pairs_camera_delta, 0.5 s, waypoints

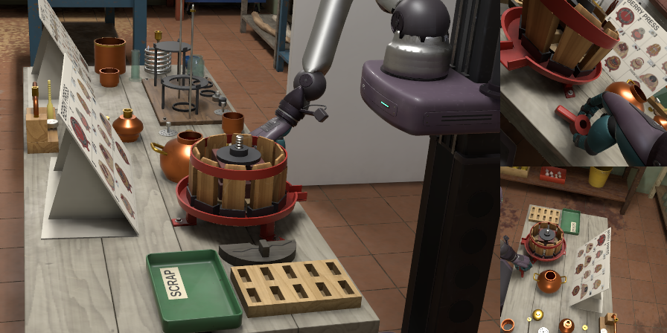R 33 21 1946, -5 92 39, -89 13 -44, 29, tips 14 23 124, 23 67 125, 6 66 125, -10 40 62, -21 39 56. Base. Camera 799, 6 -92 -39

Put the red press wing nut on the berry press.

position x=-1 y=-105 z=-70 rotation rx=-0.4 ry=+4.1 rz=+1.9 grip=-16 thumb thumb_x=+5 thumb_y=+42 thumb_z=-18 index index_x=-3 index_y=-23 index_z=-8 middle middle_x=-1 middle_y=-20 middle_z=-9 ring ring_x=+0 ring_y=+1 ring_z=-6 little little_x=+0 little_y=+1 little_z=-4 | base forward=+0 left=+0 turn_left=+0.0
